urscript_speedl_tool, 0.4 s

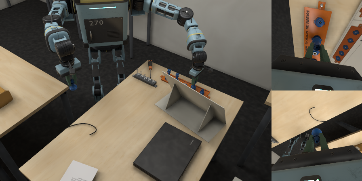R -324 812 916, -1 100 0, -77 -1 -64, 20. L 407 1079 1223, 1 100 -1, -66 -1 -75, 22. Base. Camera 1898, 0 69 73, 100 0 0

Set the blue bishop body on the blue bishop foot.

speedl(in_tool([0.000, 0.000, 0.000, 0.00, 0.00, 0.00]), a=5) # right
rq_move(255) # right
speedl(in_tool([0.001, -0.001, 0.033, 0.00, 0.02, -0.01]), a=5) # left
rq_move(251) # left
set_base([0.000, 0.000, 0.000])
